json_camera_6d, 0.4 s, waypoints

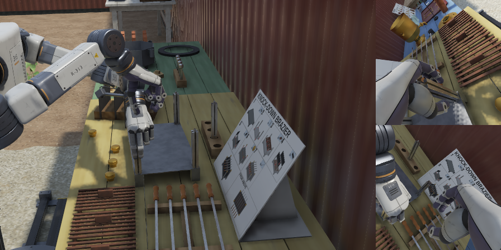R -115 -47 1230, 1 92 40, 85 -22 48, 36, tips 15 21 124, 24 72 125, 6 72 125, -10 40 66, -21 39 60. L -156 79 1375, 5 93 37, -22 -35 91, 37, tips 15 -21 125, 24 -72 125, 7 -73 125, -10 -41 62, -22 -39 57. Base. Camera 732, -2 -92 -39
{"right": {"position": [-0.115, -0.047, 1.230], "rotation": [-0.528, -0.329, 0.783, 0.849, -0.220, 0.481], "gripper": 0.036, "thumb": [0.015, 0.021, 0.124], "index": [0.024, 0.072, 0.125], "middle": [0.006, 0.072, 0.125], "ring": [-0.010, 0.040, 0.066], "little": [-0.021, 0.039, 0.060]}, "left": {"position": [-0.156, 0.079, 1.375], "rotation": [-0.974, 0.127, -0.187, -0.220, -0.348, 0.911], "gripper": 0.037, "thumb": [0.015, -0.021, 0.125], "index": [0.024, -0.072, 0.125], "middle": [0.007, -0.073, 0.125], "ring": [-0.010, -0.041, 0.062], "little": [-0.022, -0.039, 0.057]}, "base": [0.000, 0.000, 0.000]}

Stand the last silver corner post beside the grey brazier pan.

{"right": {"position": [-0.115, -0.046, 1.230], "rotation": [-0.527, -0.328, 0.784, 0.850, -0.219, 0.479], "gripper": 0.036, "thumb": [0.015, 0.021, 0.124], "index": [0.024, 0.073, 0.125], "middle": [0.006, 0.072, 0.125], "ring": [-0.010, 0.040, 0.066], "little": [-0.021, 0.039, 0.060]}, "left": {"position": [-0.150, 0.006, 1.352], "rotation": [-0.964, 0.143, -0.223, -0.260, -0.342, 0.903], "gripper": 0.036, "thumb": [0.015, -0.022, 0.125], "index": [0.024, -0.072, 0.126], "middle": [0.007, -0.073, 0.125], "ring": [-0.010, -0.040, 0.065], "little": [-0.022, -0.039, 0.059]}, "base": [0.000, 0.000, 0.000]}
